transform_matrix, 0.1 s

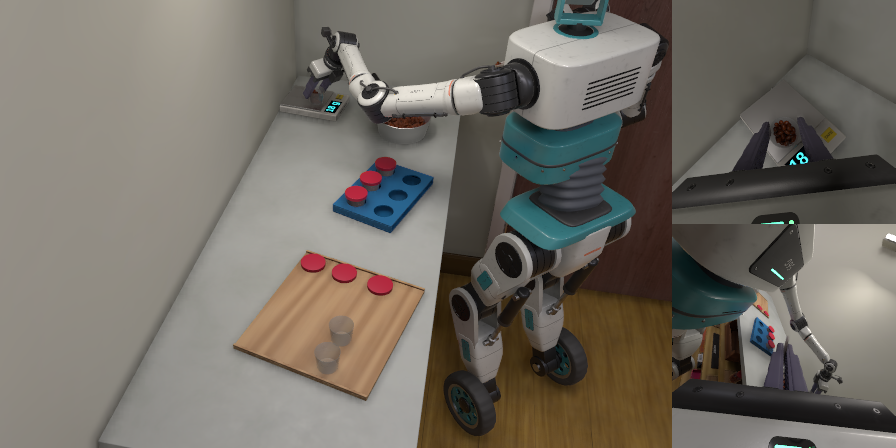R 287 -109 291, -10 98 -19, 69 21 69, 3. L 741 325 67, 57 7 -82, 12 -99 0, 50. Base. Camera -951 1244 1091, 67 -40 -63, -50 -86 1
right matrix: -0.712 0.695 -0.103 0.287 0.063 0.209 0.976 -0.109 0.699 0.688 -0.193 0.291; gripper: 0.003
left matrix: 0.815 0.119 0.567 0.741 0.098 -0.993 0.068 0.325 0.572 0.000 -0.821 0.067; gripper: 0.050
base: 0.000 0.000 0.000

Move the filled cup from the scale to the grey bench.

right matrix: -0.712 0.694 -0.103 0.287 0.062 0.209 0.976 -0.109 0.699 0.689 -0.192 0.291; gripper: 0.000
left matrix: 0.814 0.119 0.568 0.741 0.098 -0.993 0.068 0.325 0.572 0.000 -0.820 0.067; gripper: 0.049
